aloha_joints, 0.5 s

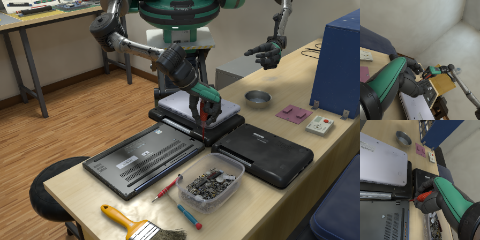R joints 77 13 -65 55 93 -78 -69, 578 6 101, 5 -4 -100, -21 98 -5, 9, tips 15 33 124, 24 58 125, 6 58 125, -10 43 56, -22 42 51. L joints -66 58 32 138 41 22 95, 363 212 207, 37 -93 -2, -93 -36 -3, 42, tips 15 -18 124, 23 -75 126, 6 -75 125, -10 -40 66, -21 -39 60. Torso joints 227. Base. Camera 1373 -137 584, -85 8 -51, 11 99 -2
[-1.156, 1.019, 0.550, 2.403, 0.713, 0.385, 1.658, 0.44, 0.015, -0.018, 0.124, 0.023, -0.075, 0.126, 0.006, -0.075, 0.125, -0.010, -0.040, 0.066, -0.021, -0.039, 0.060, 1.343, 0.223, -1.143, 0.953, 1.615, -1.354, -1.207, 0.10, 0.015, 0.033, 0.124, 0.024, 0.058, 0.125, 0.006, 0.058, 0.125, -0.010, 0.043, 0.056, -0.022, 0.042, 0.051, 0.227, 0.000, 0.000, 0.000]

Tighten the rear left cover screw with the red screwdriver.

[-1.157, 1.019, 0.550, 2.404, 0.713, 0.385, 1.658, 0.44, 0.015, -0.018, 0.125, 0.023, -0.075, 0.126, 0.006, -0.075, 0.125, -0.010, -0.041, 0.066, -0.021, -0.039, 0.060, 1.343, 0.215, -1.142, 0.930, 1.612, -1.352, -1.218, 0.01, 0.015, 0.048, 0.119, 0.023, 0.053, 0.123, 0.005, 0.049, 0.121, -0.010, 0.044, 0.056, -0.021, 0.042, 0.050, 0.227, 0.000, 0.000, 0.000]
